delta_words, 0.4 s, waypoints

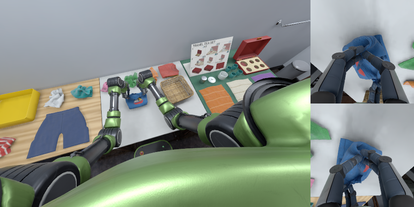R -103 796 489, 5 98 -18, 69 -16 -70, 0, tips 0 -7 145, 12 4 147, -12 5 147. L -236 796 451, 5 98 -18, 23 16 96, 0, tips 0 8 145, 12 -4 146, -12 -5 147. Base. Camera 1658, 0 90 44, 100 0 0

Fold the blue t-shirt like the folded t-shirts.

R right 13 up 45 near 44 tipaway 5 ccw 8 tipleft 3t500528483i500476486m500478487 L right 13 up 45 near 44 tipaway 6 cw 8 tipleft 1t500473483i500522488m500522488
